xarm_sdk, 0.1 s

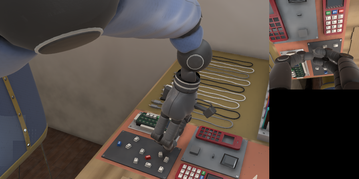R 571 158 33, -14 0 -99, -26 -97 3, 0, tips 0 -12 159, 15 12 161, -15 7 159. Camera 709 -463 573, -31 80 -52, 93 37 1
arm.set_servo_cartesian([570.6, 157.9, 33.2, 178.1, 7.9, -15.1])
arm.set_gripper_position(0)
arm.move_thumb(0.0, -11.6, 158.9)
arm.move_index(15.2, 11.6, 161.1)
arm.move_middle(-15.2, 7.1, 158.8)

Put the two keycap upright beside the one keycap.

arm.set_servo_cartesian([557.5, 175.8, 40.8, 176.7, 8.6, -31.8])
arm.move_thumb(0.0, -9.0, 157.6)
arm.move_index(15.2, 8.1, 159.4)
arm.move_middle(-15.2, 7.0, 158.9)
